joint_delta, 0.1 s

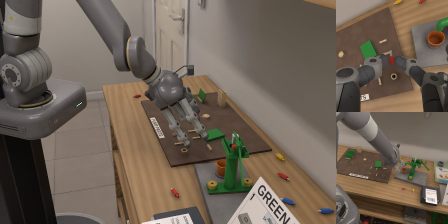R joints 0 8 -1 136 78 31 -7, 558 117 186, 51 44 -74, 30 -90 -33, 7, tips 0 -17 176, 30 98 176, 0 13 178, -30 98 175. Torso joints 740. Camera 818 -793 675, -31 83 -46, 94 35 0

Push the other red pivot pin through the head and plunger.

R538513481511642540263493t500507497i500500500m500488495r500500500
